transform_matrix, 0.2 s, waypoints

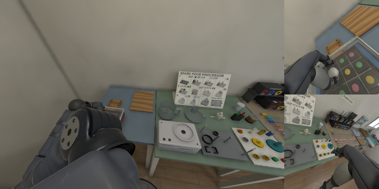R 542 -154 352, 0 0 -100, 100 0 0, 96, tips 15 -12 123, 21 106 124, 4 106 125, -13 107 122, -28 104 102. L 106 578 110, 0 0 -100, -68 -73 0, 22, tips 15 -27 124, 23 -64 125, 6 -65 125, -10 -42 56, -22 -41 51. Base. Head 54 41. Camera 100 69 659, 44 61 -66, 81 -59 0
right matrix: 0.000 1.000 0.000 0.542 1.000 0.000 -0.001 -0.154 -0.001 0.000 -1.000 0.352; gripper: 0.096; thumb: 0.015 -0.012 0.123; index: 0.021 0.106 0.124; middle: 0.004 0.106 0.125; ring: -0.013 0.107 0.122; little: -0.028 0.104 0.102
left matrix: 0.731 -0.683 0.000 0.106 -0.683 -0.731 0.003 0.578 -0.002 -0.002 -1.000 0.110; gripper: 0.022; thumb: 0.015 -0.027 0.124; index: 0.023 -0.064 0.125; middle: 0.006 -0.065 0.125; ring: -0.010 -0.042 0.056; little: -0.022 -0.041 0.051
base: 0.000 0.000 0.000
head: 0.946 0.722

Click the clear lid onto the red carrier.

right matrix: 0.000 1.000 0.000 0.542 1.000 0.000 0.000 -0.155 0.000 0.000 -1.000 0.352
left matrix: 0.734 -0.679 -0.005 0.107 -0.679 -0.733 -0.020 0.577 0.010 0.018 -1.000 0.104; gripper: 0.008; thumb: 0.019 -0.063 0.108; index: 0.020 -0.043 0.117; middle: 0.005 -0.047 0.117; little: -0.021 -0.041 0.052
head: 0.945 0.722
